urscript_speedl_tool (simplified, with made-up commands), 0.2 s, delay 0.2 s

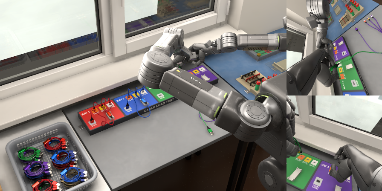R 229 1054 1415, -41 91 -10, -51 -14 85, 5, tips 18 32 107, 18 62 108, 7 43 75, -10 40 66, -22 39 60. L 157 992 1296, -24 97 6, -70 -13 -70, 2, tips 18 -34 107, 18 -58 108, 7 -45 63, -10 -43 56, -22 -42 51. Base. Camera 1160, 0 67 75, 100 0 0

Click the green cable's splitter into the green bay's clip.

right: speedl(in_tool([0.000, 0.000, 0.000, 0.00, 0.00, 0.00]), a=5)
right: rq_move(242)
right: set_thumb([0.000, 0.000, 0.000])
right: set_index([0.000, 0.000, 0.000])
right: set_middle([0.000, 0.000, 0.000])
right: set_ring([0.000, 0.000, 0.000])
right: set_little([0.000, 0.000, 0.000])
left: speedl(in_tool([-0.022, -0.010, 0.006, 0.22, 0.63, 0.44]), a=5)
left: rq_move(255)
left: set_thumb([0.000, 0.000, 0.000])
left: set_index([0.000, 0.000, 0.000])
left: set_middle([0.000, 0.000, 0.000])
left: set_ring([0.000, 0.000, 0.000])
left: set_little([0.000, 0.000, 0.000])
set_base([0.000, 0.000, 0.00])
